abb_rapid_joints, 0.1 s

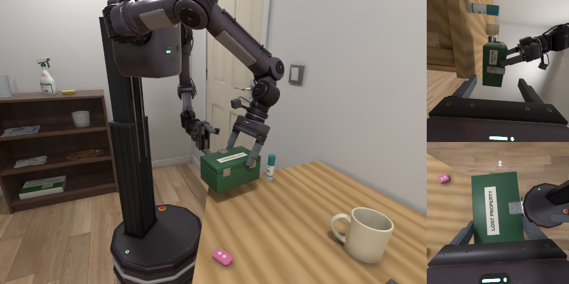R joints 99 20 -135 74 -78 21 91, 485 -272 928, -29 -32 -90, -74 67 0, 100. L joints -3 18 -66 93 17 11 -82, 362 -163 911, 64 -77 -2, 1 -1 100, 92. Torso joints 812. Camera 595 -937 1233, -26 89 -36, 96 29 2
T_ROB_R: MoveAbsJ [99.3,19.5,-135.0,74.1,-77.8,21.3,90.8], vmax, fine, tool0;
T_ROB_R: g_MoveTo 99.8;
T_ROB_L: MoveAbsJ [-2.9,17.6,-65.7,93.2,17.0,11.3,-81.6], vmax, fine, tool0;
T_ROB_L: g_MoveTo 91.7;
Set_torso [812.4];

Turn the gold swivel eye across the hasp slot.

T_ROB_R: MoveAbsJ [100.7,19.9,-138.3,75.2,-75.5,18.4,82.9], vmax, fine, tool0;
T_ROB_R: g_MoveTo 87.7;
T_ROB_L: MoveAbsJ [-4.7,20.8,-65.8,96.7,17.7,12.0,-81.9], vmax, fine, tool0;
T_ROB_L: g_MoveTo 109.5;
Set_torso [813.2];
